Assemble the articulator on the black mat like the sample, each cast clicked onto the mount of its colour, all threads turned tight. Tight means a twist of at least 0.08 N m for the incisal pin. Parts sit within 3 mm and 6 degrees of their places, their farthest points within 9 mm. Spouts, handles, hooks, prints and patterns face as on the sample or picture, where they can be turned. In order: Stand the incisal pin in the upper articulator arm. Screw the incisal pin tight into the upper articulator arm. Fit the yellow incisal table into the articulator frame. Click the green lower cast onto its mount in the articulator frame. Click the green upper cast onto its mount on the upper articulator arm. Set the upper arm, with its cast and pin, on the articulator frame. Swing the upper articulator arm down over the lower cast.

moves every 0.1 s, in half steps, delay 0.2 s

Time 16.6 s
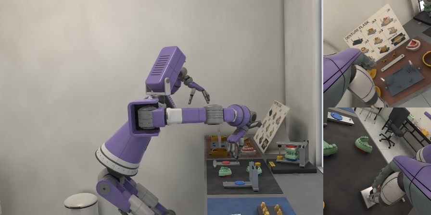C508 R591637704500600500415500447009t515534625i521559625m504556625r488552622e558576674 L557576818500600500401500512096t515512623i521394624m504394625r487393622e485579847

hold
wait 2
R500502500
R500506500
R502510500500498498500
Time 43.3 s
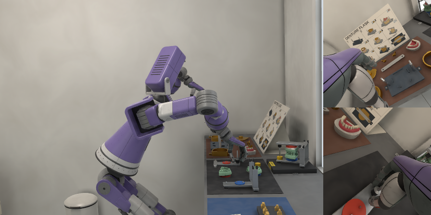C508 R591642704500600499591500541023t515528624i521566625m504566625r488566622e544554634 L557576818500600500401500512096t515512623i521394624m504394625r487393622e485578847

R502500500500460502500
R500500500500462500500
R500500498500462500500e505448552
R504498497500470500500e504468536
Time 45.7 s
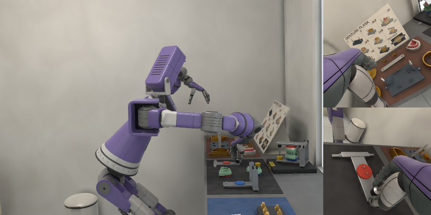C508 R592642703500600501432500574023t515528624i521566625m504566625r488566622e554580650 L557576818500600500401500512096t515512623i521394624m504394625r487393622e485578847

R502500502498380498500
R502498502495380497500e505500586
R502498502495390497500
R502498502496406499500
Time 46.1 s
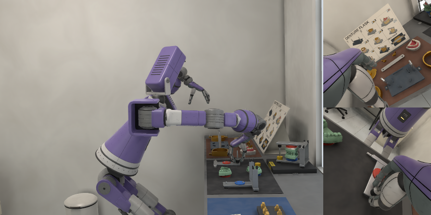C508 R592642704500600502401500488023t515528624i521566625m504566625r488566622e557580672 L557576818500600500401500512096t515512623i521394624m504394625r487393622e485578847

R502498500498438498500
R502500500
hold
hold
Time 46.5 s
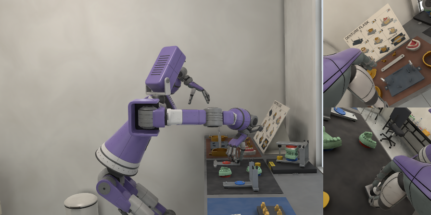C508 R592642704500600501416500445023t515528624i521566625m504566625r488566622e557579676 L557576818500600500401500512096t515512623i521394624m504394625r487393622e485578847

Rt500501500i500499500m500498500r500498500
R502500500t500505500i500495500m500495500r500494500
hold
Rt500504500i500495500m500495500r500494500
R500500500500502500500t500504500i500499500m501500500r500494500
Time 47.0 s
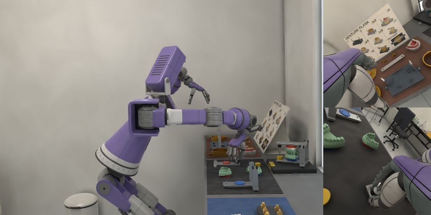C508 R593642704500600500416500445017t515530624i521563625m504563625r487563622e557579676 L557576818500600500401500512096t515512623i521394624m504394625r487393622e485578847

R500500500500508500500t500504500r500494500
R502500500500532500500t500504500m500501500r500494500
R500500498500562500500t499500500i500498500m500499500r500499500
R500502498500588500500t500506498i499494499m500496499
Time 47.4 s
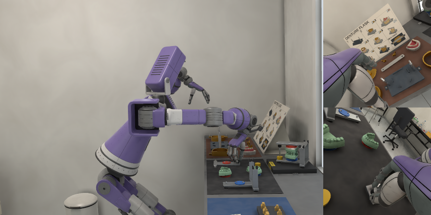C508 R593642704500600500414500449012t515534624i521562626m504562626r487556622e557580676 L557576818500600500401500512096t515512623i521394624m504394625r487393622e485578847

R500502498500602500500t501512496i499491497m500494498
R500500498500612500500t502511496m500496498
R498500498500610500500t503511496i499492497m500496498e486510397
R498500498502612500500t503513495i499491497
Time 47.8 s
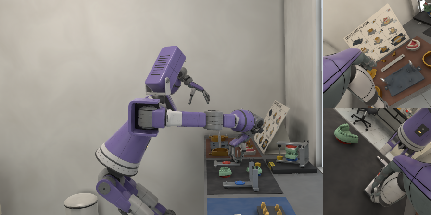C508 R593642704500600500400500509009t514536624i521560625m504561625r487555622e557584667 L557576818500600500401500512096t515512623i521394624m504394625r487393622e485578847

R498500498502610500500t503514495i499490497m500495498e467502380
R498500498502612500500
R498500498500612500500
R498500498502614500500e447488398
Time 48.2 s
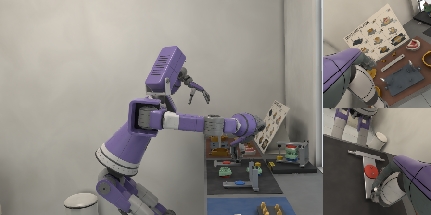C508 R592642703501600499436501577009t515537623i521560625m504560625r487555622e551584643 L557576818500600500401500512096t515512623i521394624m504394625r487393622e485578847

R498500500502608500500
R498500500502598498500e463458439
R498500502502586498500
R498500500500578500500e486446480
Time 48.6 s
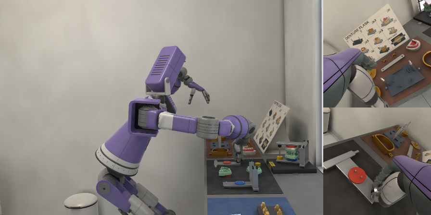C508 R592642703500600499508501600008t515537624i521560625m503560625r487555622e542580627 L557576818500600500401500512096t515512623i521394624m504394625r487393622e485578847

R498500502502572502500e495448493
R498500502502570502500
R498500502500568500500
R498502502500578500500
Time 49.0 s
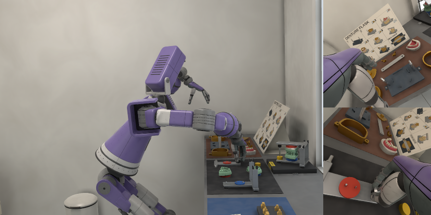C508 R592642704500600500558500581008t515537624i521560625m503560625r487555622e540570624 L557576818500600500401500512096t515512623i521394624m504394625r487393622e485578847

R500500502500588500500e516522520
R500500502500600500500
R503500504500606500500e541522562
R503500504500614500500
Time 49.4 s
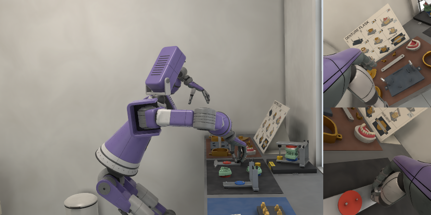C508 R592642704500600500595500530008t515537623i521560625m503560625r487555622e543574628 L557576818500600500401500512096t515512623i521394624m504394625r487393622e485578847

R502500502498614500500e548520591
R502500500498616500500
R502500500498614500500e538516599
R500502500498612502500e531498596
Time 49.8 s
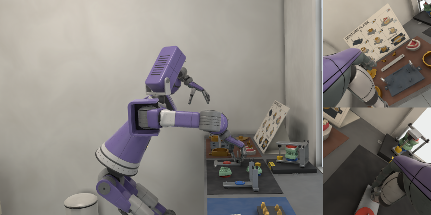C508 R592642704500600501593500462008t515537624i521560625m503560625r487555622e552578644 L557576818500600500401500512096t515512623i521394624m504394625r487393622e485578847

R500500500498614502500e525480595
R498500500498612502500e518470590
R498500500498612502500e513470587
R500500500498604500500e507474574
